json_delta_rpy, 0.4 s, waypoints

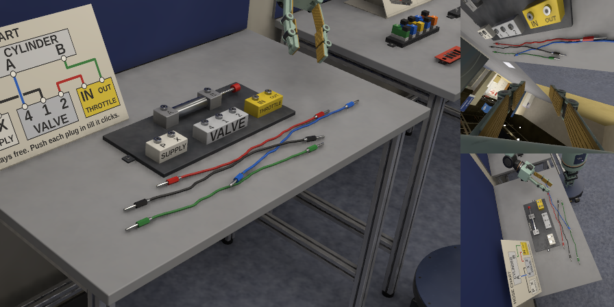R 528 -474 216, 59 66 -46, -81 50 -31, 70. Camera 1991 543 977, -65 -55 -52, -68 73 8

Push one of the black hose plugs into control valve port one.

{"arm": {"position": {"x": 18.1, "y": 17.6, "z": -21.3}, "rotation": {"roll": -6.0, "pitch": 4.7, "yaw": 25.3}, "grip": 0.35}}
